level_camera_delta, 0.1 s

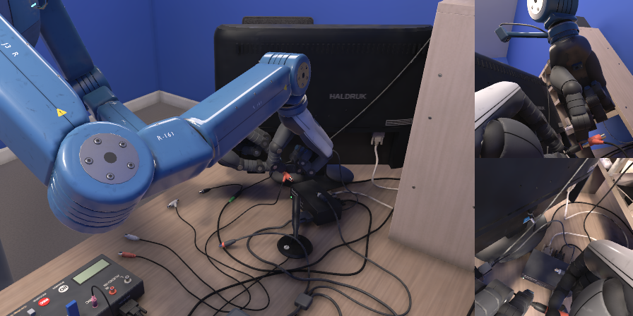R 113 527 879, -35 94 5, 90 32 29, 0, tips 24 53 155, 26 74 157, 10 64 89, -14 62 79, -31 60 72. L 83 518 921, 86 52 3, -50 84 -20, 0, tips 22 -57 176, 24 -78 178, 8 -62 102, -14 -57 91, -31 -56 82. Camera 659, 0 48 88, 100 0 0

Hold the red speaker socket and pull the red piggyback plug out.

R500500499500500500500t504515491i502490494m500501498r499500499l500500499 L500500500500500500500t500493498i500505498m500500501r500500501l501500501
